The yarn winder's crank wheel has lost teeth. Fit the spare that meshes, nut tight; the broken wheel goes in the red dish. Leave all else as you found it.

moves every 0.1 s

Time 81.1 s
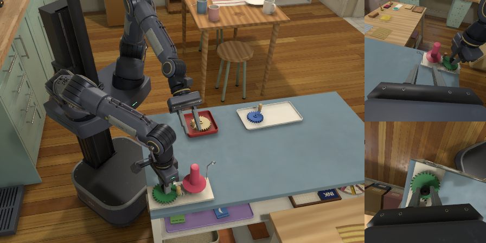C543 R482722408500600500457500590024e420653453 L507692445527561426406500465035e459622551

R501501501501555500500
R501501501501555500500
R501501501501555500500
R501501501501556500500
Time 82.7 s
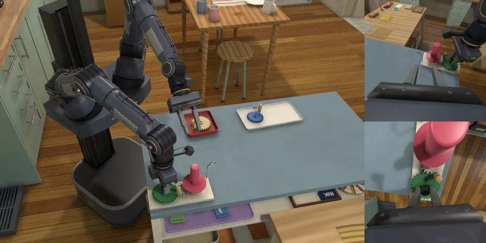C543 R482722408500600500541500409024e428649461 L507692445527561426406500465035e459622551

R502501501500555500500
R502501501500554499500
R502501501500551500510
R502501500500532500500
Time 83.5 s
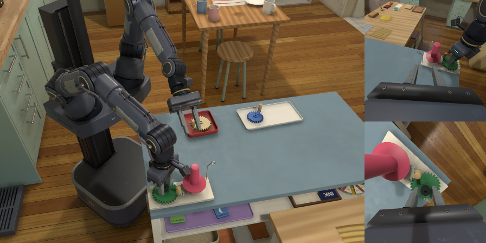C543 R482722408500600500445500416034e431649464 L507692445527561426406500465035e459622551

hold
hold
R502501500500477500500
R502501500500455500500
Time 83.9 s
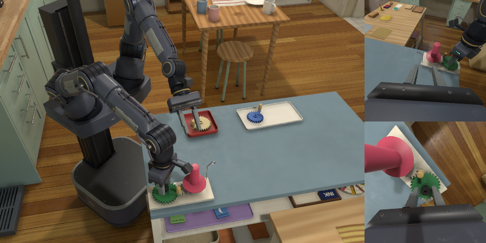C543 R482722408500600500466500406034e430649464 L507692445527561426406500465035e459622551

R502501500500446501500
R502501500500446501500
R502502500500446500500
R501501500500445500500
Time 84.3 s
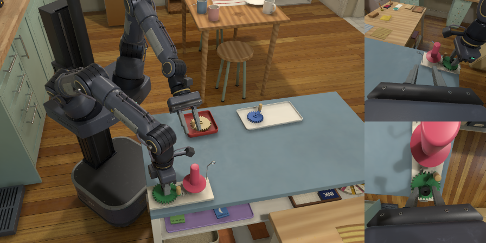C543 R482722408500600500535500406034e428649462 L507692445527561426406500465035e459622551

R502501500500445500500
R502501500500445500500
R502501500500446500500
R502501500500445500500
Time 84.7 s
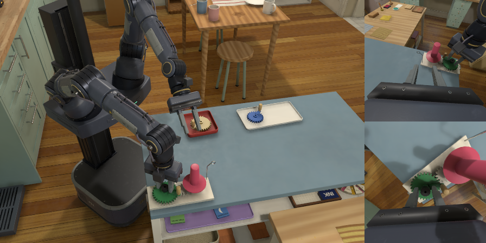C543 R482722408500600500592500461034e426649459 L507692445527561426406500465035e459622551

R501501500500445501500
R501501500499446501500
R502501500499446500500
R502501499500444500500
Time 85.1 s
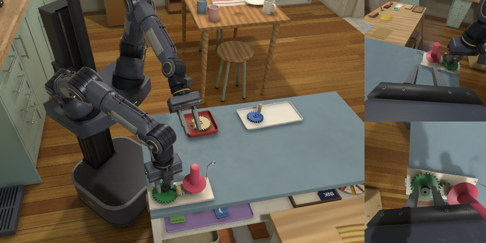C543 R482722408500600500592500540034e424650457 L507692445527561426406500465035e459622551

R502501499500444500500
R502502500500445501500
R501501501500445501500
R501501501500445500500
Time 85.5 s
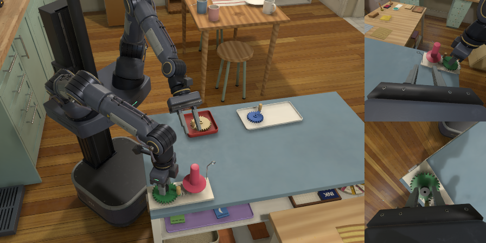C543 R482722408500600500524500597034e422651455 L507692445527561426406500465035e459622551

R502501500500444500500
R502501499500445500500e490504491
R502501500500445500500
R501501500499444500500
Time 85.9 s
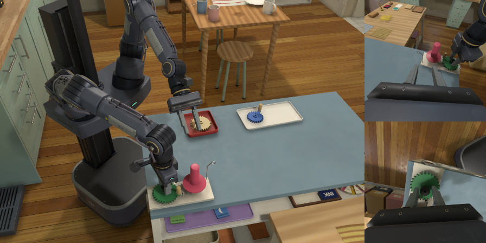C543 R482722408500600501446500584034e420653452 L507692445527561426406500465035e459622551

R502501500499445501500
R502501500500448501500
R502502500500469500500
R501502499500489500500
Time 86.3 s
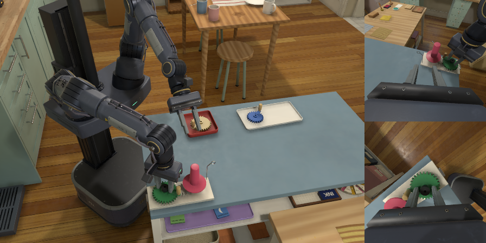C543 R482722408500600500408500540034e419654451 L507692445527561426406500465035e459622551

R501501500500498500500
R502501500500500500466
hold
hold
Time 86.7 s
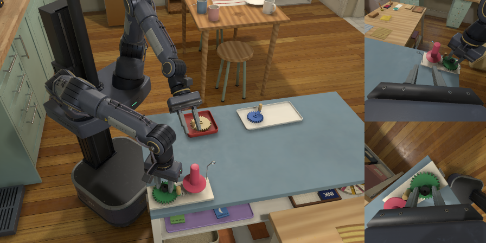C543 R482722408500600500408500539034e419654451 L507692445527561426406500465035e459622551

hold
hold
hold
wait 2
R501501500500523500500
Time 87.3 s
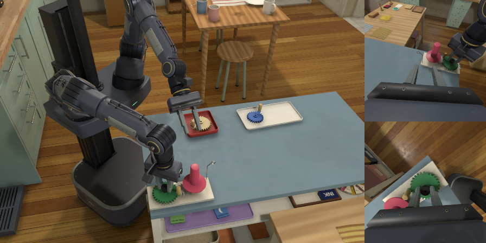C543 R482722408500600500408500539025e419654451 L507692445527561426406500465035e459622551

R501502500500545500500
R501502500500554500500
R501501500500555500500
R501502500500555500500
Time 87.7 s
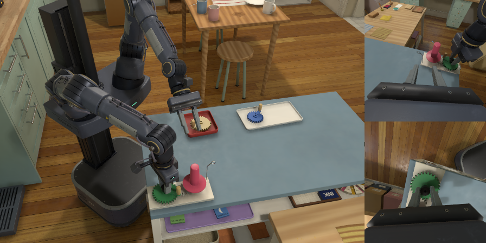C543 R482722408500600500448500586025e421653453 L507692445527561426406500465035e459622551

R501502500501555500500
R501502501501555500500e496496500
R501502501500556500500
R501502501501557500500
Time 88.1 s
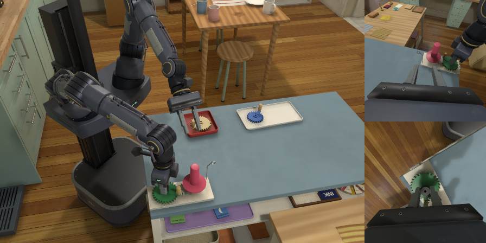C543 R482722408500600500535500594025e422651455 L507692445527561426406500465035e459622551

R501502501501556500500
R501502501501556500500
R501502501501557500500
R501502501501557500500
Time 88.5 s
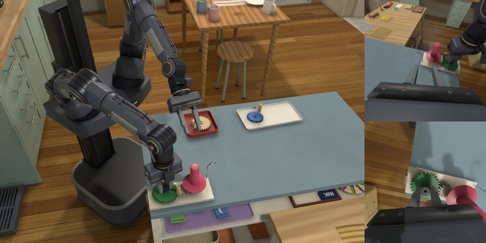C543 R482722408500600500592500538025e424650457 L507692445527561426406500465035e459622551

R501502501501556500500
R501502501501556500500
R501502501500557499500
R501502501500556499500
